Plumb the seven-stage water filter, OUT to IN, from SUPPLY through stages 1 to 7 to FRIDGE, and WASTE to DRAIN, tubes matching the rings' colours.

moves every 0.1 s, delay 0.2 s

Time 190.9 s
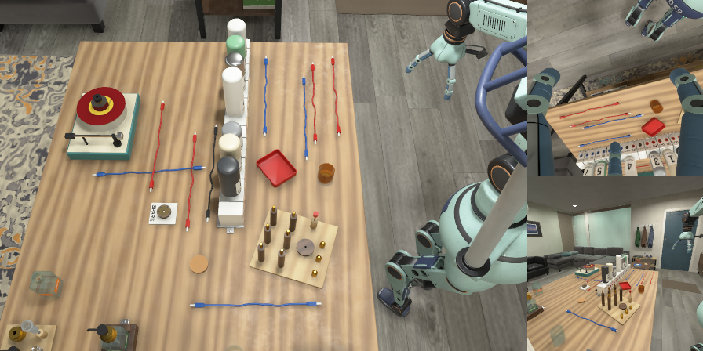C560 R628769493500600499426499433142t500418647i571541647m429541647e663678418

hold
R498502499
R494505497500499500500
R485512492500498500500
R475519488500496500500
R467525484500495500500
R462530481500494501500
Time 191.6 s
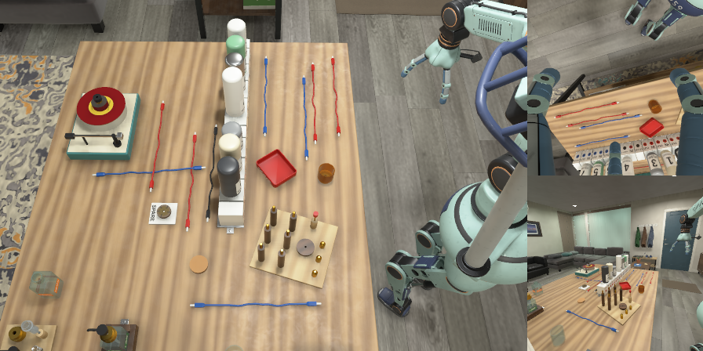C560 R624773491500600499428500431142t500418647i571541647m429541647e663678419

R459532480500494501500
R459531480500494501500
R458532479500494501500
R457533479500493501500
R458532480500493501500
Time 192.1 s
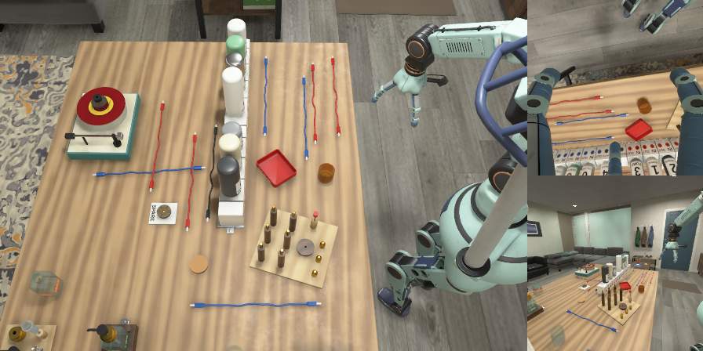C560 R603790480501600499436500423142t500418647i571541647m429541647e656680427

R458533480500494501500
R459532480500494501500
R458532479500494501500
R458532480500494501500
R458532480500494501500
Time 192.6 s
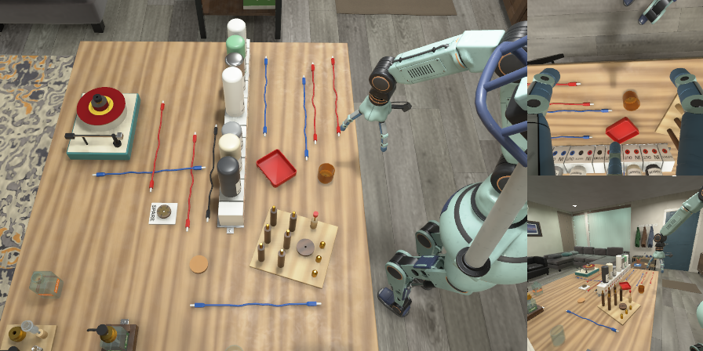C560 R580807469501600500446501416142t500418647i571541647m429541647e639686435

R457533479500493501500
R458532480500494501500
R458533480499494501500
R459532480499494501500
R458532480500494501500
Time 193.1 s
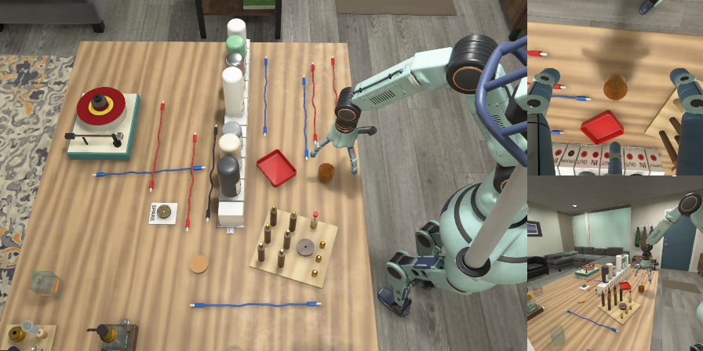C560 R558825457501600500456501410142t500418647i571541647m429541647e617698438

R458532480500494501500
R461532481500494501500
R464532482500494501500
R472532485500495501500
R483530489
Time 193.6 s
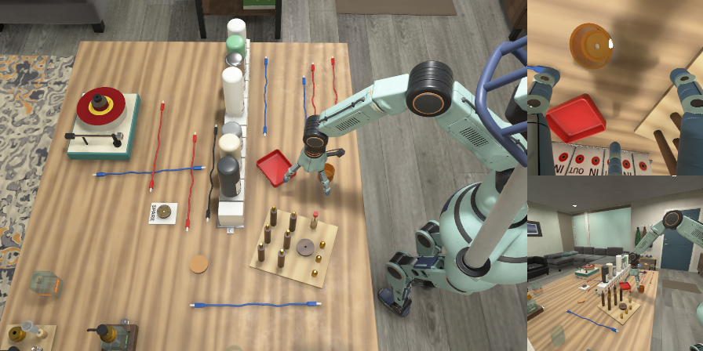C560 R536843446501600500466500406142t500418647i571541647m429541647e598716435

R491528492500499501500
R496524496
R499518498
R500510499
R501505499
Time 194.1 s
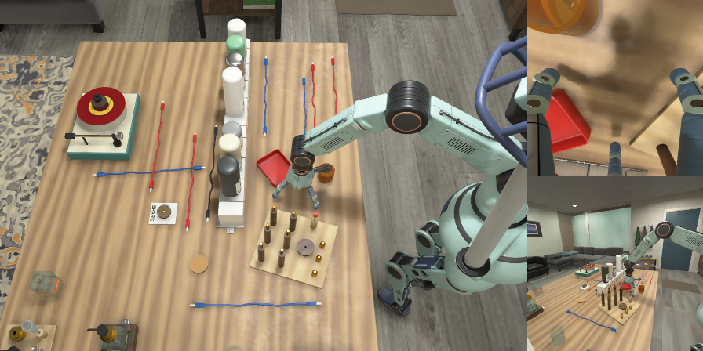C560 R529858441501600500470500405142t500418647i571541647m429541647e588731433

hold
hold
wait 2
R500502500
R500503500
R500503500
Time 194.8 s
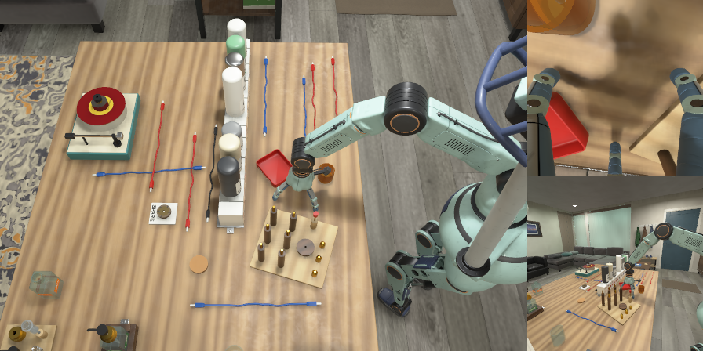C560 R529860441500600500470500405142t500418647i571541647m429541647e588732433

R499503500
R500503500
R500503500
R500503500
R500503500
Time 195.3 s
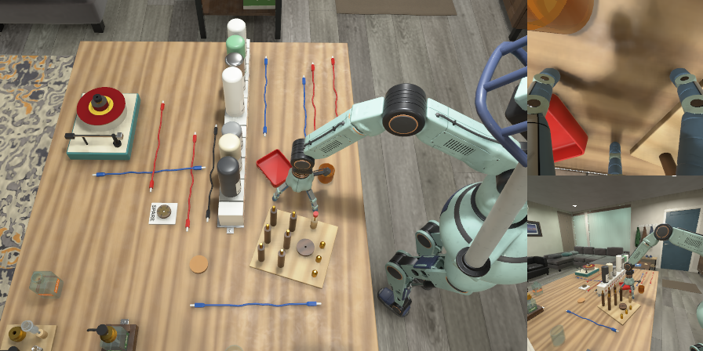C560 R529861441500600500470500405142t500418647i571541647m429541647e587734433

R500503500
R500500500
hold
hold
hold
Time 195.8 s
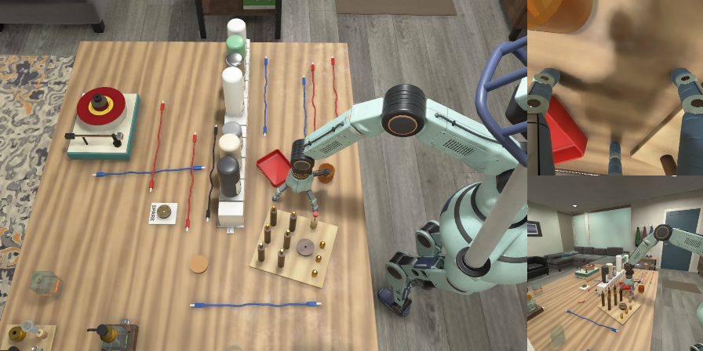C560 R529862441500600500470500405142t500418647i571541646m429541647e587734433

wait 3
R501500499
R501500497
R500501493
R499501490
R499500489
R500500488i499500500
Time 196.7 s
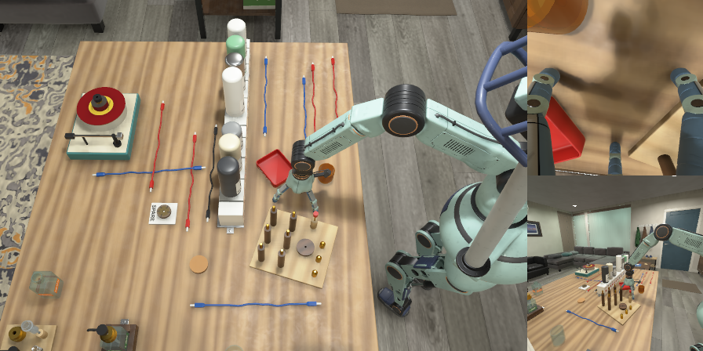C560 R529862439500600500470500405142t500418647i571541646m429541647e587734433

R500501488
R500500488
R500500486
R499501485
R499501487i500502500m501503500
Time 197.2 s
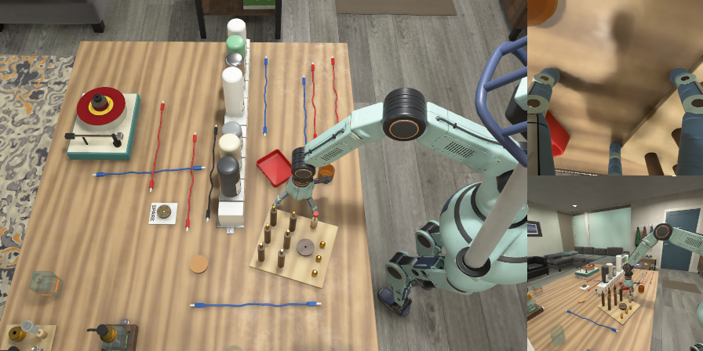C560 R529862433500600500470500405142t500418647i570540647m429539647e586733429

R500501491i501503500
R500500495
Rm501503500
Ri501503499
Rm501503499
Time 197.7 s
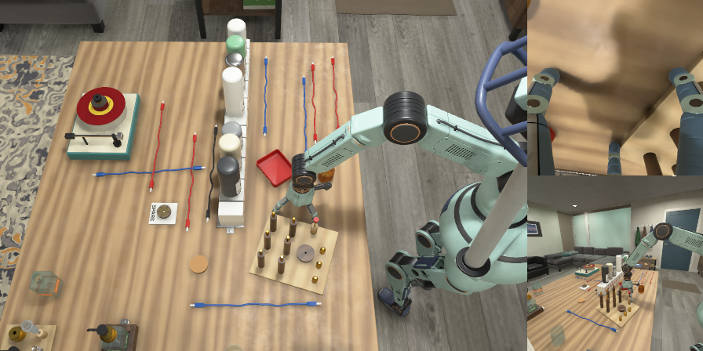C560 R529862428501600500469500405142t500418647i571540647m428540647e586733426

hold
Ri500503499
hold
hold
hold
R499501498m500501500
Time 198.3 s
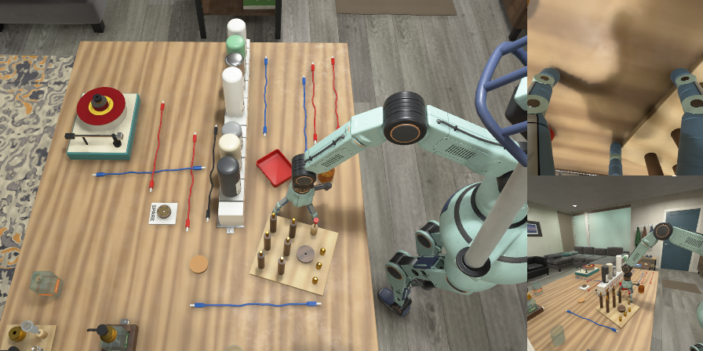C560 R529862428501600500470500405142t500418647i571542646m430542646e586733426

R499500497
R500500497
R500501497
R500501496i500501499
hold
R500500498
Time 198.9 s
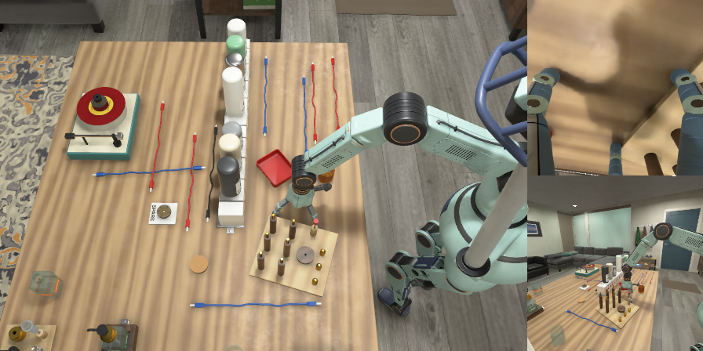C560 R529862427500600500470500405142t500418647i571542647m429542646e586733426

Ri501501500m500501501
hold
hold
Ri501501500
Rt500506500i495497500m505497500
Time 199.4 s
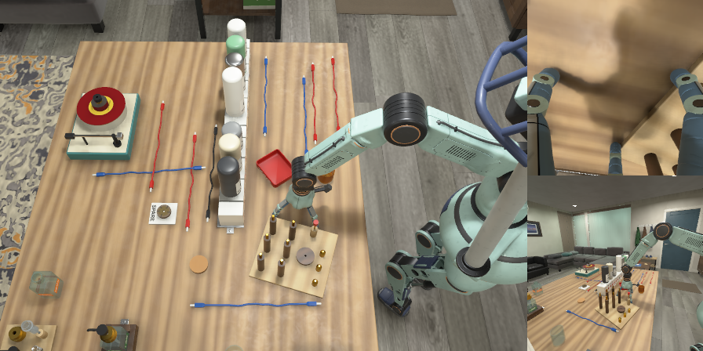C560 R529862426500600500470500405142t500418646i571541646m429542647e586733425

R500500501t500512500i490494500m510493499
R500497504t500512500i490494500
R500491508t500510500i490494500m508495499
R501482510t500507500i490494500m509495500
R503472513t500505500i490494500m510494500
R506464516500501500500t500505500i490494500m510494500
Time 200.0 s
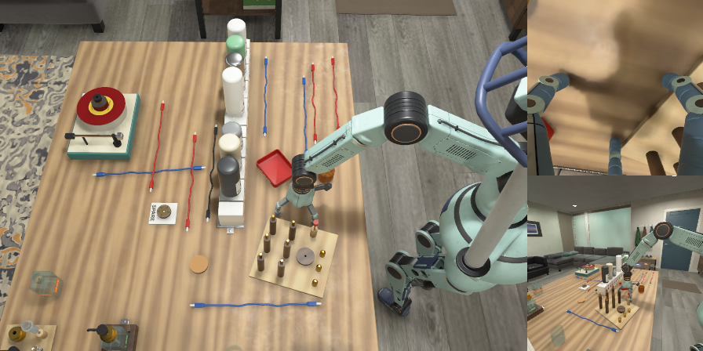C560 R529860428500600500470500405124t500431647i560535647m439535647e586731426

R512460518500503500500t500506500i490494500m510494500
R517459521500504500500t500507500i490494500m510494500
R522462524500505500500t500508500i496497500m509495500
R526468526500507500500t500508500i496497500m504498500
R529480528500507499500t500508500i497498500m503498500
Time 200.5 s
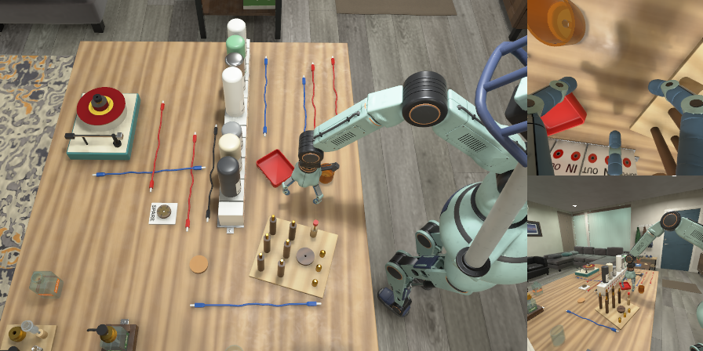C560 R534841437499600500466500406095t500440647i546527647m453527647e596717430

R530491530500506499500t500508500
R528504529500506499500t500512499i480489496m521488496
R524515526501506500500t500503500i499500500m501500500
R518519519501506500500
R511517511500505500500t500497500
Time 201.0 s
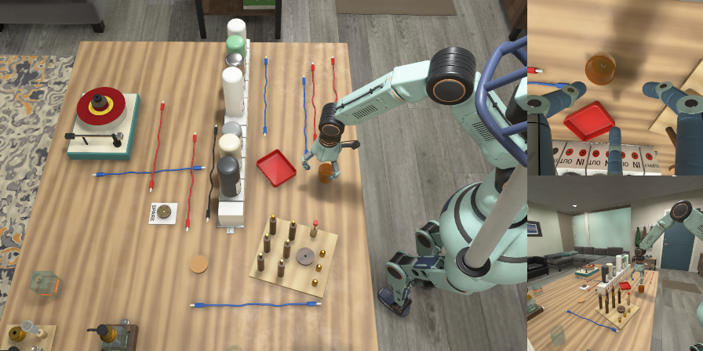C560 R549832452499600500455499411075t500453647i539522646m462522646e608706437

R505513504t500499500
R501508501500501500500m498501500
R500503500
R500501500
hold
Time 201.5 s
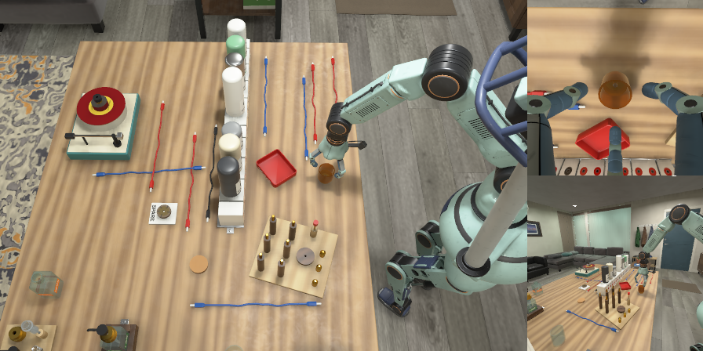C560 R555840458499600500449499414077t500453647i540523647m460523647e607709441

hold
R499504500
R498508499500501499500
R498513499
R499518499
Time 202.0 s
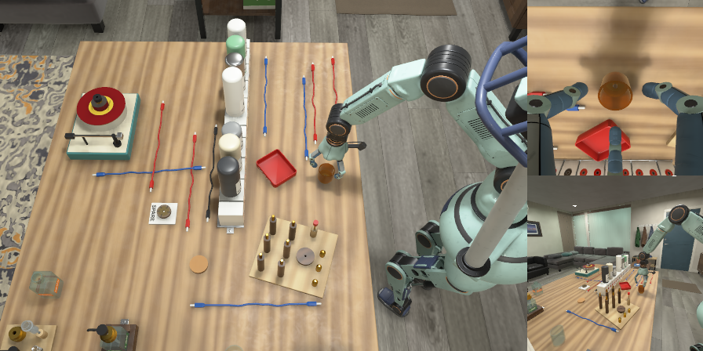C560 R555842458499600500449500414078t500453647i540524647m460524647e606709441

R500520500
R500518500
R500513500501500500500
R500509500
R500504500500500500500
